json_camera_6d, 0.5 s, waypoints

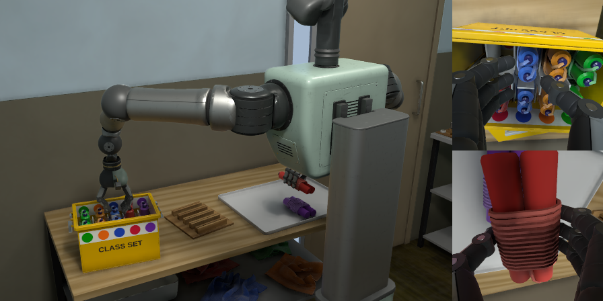R 292 132 2023, -33 91 24, -64 -2 -77, 67, tips 0 -43 144, 23 41 146, 0 41 147, -23 41 147. L -377 194 1650, 0 94 35, -95 12 -30, 32, tips 0 25 145, 23 -23 146, 0 -25 147, -23 -24 146. Base. Camera 963, -1 -94 -35
{"right": {"position": [0.292, 0.132, 2.023], "rotation": [0.695, 0.407, -0.593, -0.640, -0.025, -0.768], "gripper": 0.067, "thumb": [0.000, -0.043, 0.144], "index": [0.023, 0.041, 0.146], "middle": [0.000, 0.041, 0.147], "ring": [-0.023, 0.041, 0.147]}, "left": {"position": [-0.377, 0.194, 1.650], "rotation": [0.317, 0.335, -0.887, -0.948, 0.115, -0.296], "gripper": 0.032, "thumb": [0.000, 0.025, 0.145], "index": [0.023, -0.023, 0.146], "middle": [0.000, -0.025, 0.147], "ring": [-0.023, -0.024, 0.146]}, "base": [0.000, 0.000, 0.000]}

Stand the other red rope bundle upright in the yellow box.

{"right": {"position": [0.182, 0.105, 1.957], "rotation": [0.721, 0.625, -0.298, -0.301, -0.104, -0.948], "gripper": 0.052, "thumb": [0.000, -0.012, 0.137], "index": [0.023, 0.022, 0.144], "middle": [0.000, 0.022, 0.144], "ring": [-0.023, 0.022, 0.144]}, "left": {"position": [-0.331, 0.088, 1.643], "rotation": [0.302, 0.337, -0.892, -0.953, 0.115, -0.280], "gripper": 0.033, "thumb": [0.000, 0.026, 0.145], "index": [0.023, -0.024, 0.146], "middle": [0.000, -0.024, 0.147], "ring": [-0.023, -0.024, 0.146]}, "base": [0.000, 0.000, 0.000]}
